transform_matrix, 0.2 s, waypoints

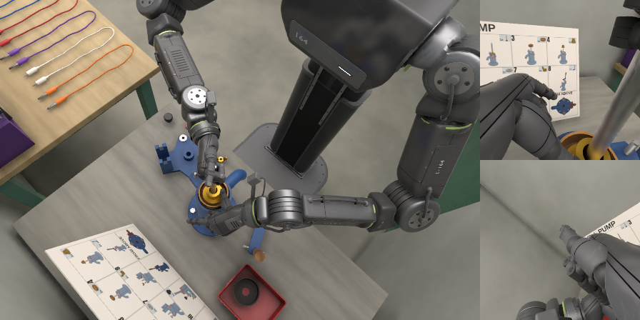R 439 46 374, -13 99 2, 99 13 1, 0, tips 46 84 66, 19 38 45, 4 38 44, -11 36 40, -24 32 46. L 491 9 221, -1 -74 -67, -100 1 1, 67, tips 10 17 101, 12 -89 104, 5 -36 62, -8 -34 56, -18 -33 50. Base. Camera 616 144 962, -34 -20 -92, -68 73 9
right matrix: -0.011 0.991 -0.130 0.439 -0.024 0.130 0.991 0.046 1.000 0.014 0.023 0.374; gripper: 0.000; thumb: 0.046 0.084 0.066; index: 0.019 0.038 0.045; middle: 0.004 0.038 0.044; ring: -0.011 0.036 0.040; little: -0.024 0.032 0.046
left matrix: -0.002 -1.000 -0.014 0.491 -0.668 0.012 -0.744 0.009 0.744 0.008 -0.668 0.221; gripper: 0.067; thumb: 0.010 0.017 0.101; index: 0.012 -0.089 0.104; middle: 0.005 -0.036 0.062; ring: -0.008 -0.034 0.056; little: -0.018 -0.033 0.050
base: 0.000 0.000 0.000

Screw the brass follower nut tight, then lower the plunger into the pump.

right matrix: 0.000 0.992 -0.130 0.438 -0.002 0.130 0.992 0.045 1.000 0.000 0.002 0.374; index: 0.019 0.042 0.047; middle: 0.004 0.041 0.044; ring: -0.011 0.038 0.038; little: -0.024 0.032 0.044
left matrix: -0.001 -1.000 -0.010 0.502 -0.668 0.008 -0.745 0.011 0.745 0.006 -0.668 0.221; gripper: 0.050; thumb: 0.014 0.006 0.105; index: 0.013 -0.089 0.104
